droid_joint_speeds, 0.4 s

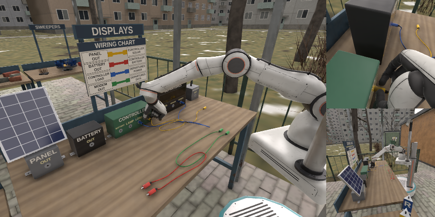R joints -54 63 55 -58 74 127, 634 552 41, 30 34 -89, 40 -89 -21, 3, tips 22 49 155, 25 82 157, 9 64 89, -15 61 79, -31 59 72. Torso joints 536. Base. Camera -318 756 594, 85 -27 -44, -30 -95 -1

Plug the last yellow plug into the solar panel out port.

[0.07, -0.39, 0.46, -0.05, 0.17, 0.17, 0.93, 0.005, -0.009, 0.000, -0.002, 0.017, 0.000, 0.000, -0.003, 0.029, 0.003, -0.012, 0.024, 0.003, -0.008, 0.017, 0.000, -0.001, 0.000, 0.000]
